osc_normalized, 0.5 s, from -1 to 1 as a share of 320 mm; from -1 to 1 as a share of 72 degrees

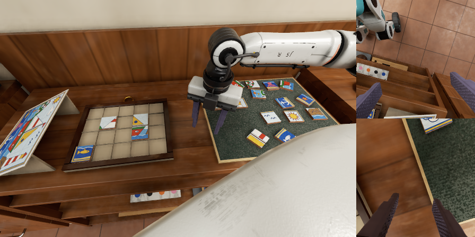R 355 -269 65, 1 1 -100, -79 -61 -1, 63. L 280 359 284, 0 0 -100, 0 100 0, 128. Base. Head -30 50. Camera 137 -39 466, 56 -32 -77, -50 -87 0

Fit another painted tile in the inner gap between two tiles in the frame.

[-0.253, -0.365, -0.036, 0.000, -0.003, -0.266, 0.02, 0.000, 0.000, 0.000, 0.000, 0.000, 0.000, -1.00, 0.000, 0.000, 0.000, 0.000, 0.000]
